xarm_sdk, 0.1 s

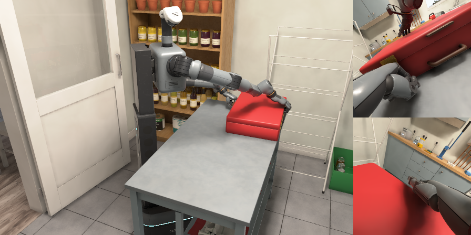R 784 -125 883, 13 15 -98, 86 -51 3, 0, tips 67 95 79, 28 85 105, 6 85 111, -16 80 106. L 569 143 806, 3 -24 -97, -81 57 -16, 0, tips 38 -63 102, 25 -43 66, 6 -39 63, -13 -37 60. Base. Camera -363 -1734 1748, 23 87 -44, 96 -27 -2
right.set_servo_cartesian([783.5, -125.2, 883.4, 178.1, -11.5, 59.4])
right.set_gripper_position(0)
right.move_thumb(66.8, 95.2, 79.0)
right.move_index(27.6, 84.8, 105.0)
right.move_middle(5.6, 84.6, 111.1)
right.move_ring(-15.9, 80.1, 105.6)
left.set_servo_cartesian([568.8, 143.0, 805.5, -170.4, -10.3, -126.9])
left.set_gripper_position(0)
left.move_thumb(37.5, -62.8, 102.3)
left.move_index(24.7, -42.5, 65.8)
left.move_middle(5.6, -39.1, 63.4)
left.move_ring(-13.0, -37.1, 59.6)
base.move(0.0, 0.0, 0.0)

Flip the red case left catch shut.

right.set_servo_cartesian([777.6, -110.2, 880.2, 178.1, -11.7, 60.7])
right.move_thumb(66.9, 95.1, 79.0)
right.move_index(26.6, 68.8, 101.0)
right.move_middle(5.6, 84.4, 111.0)
right.move_ring(-15.9, 76.1, 104.7)
left.set_servo_cartesian([574.2, 135.0, 806.3, -171.7, -10.5, -127.7])
left.move_thumb(36.8, -64.7, 101.2)
left.move_index(24.8, -42.4, 65.5)
left.move_middle(5.6, -42.6, 68.6)
left.move_ring(-12.8, -37.1, 59.5)
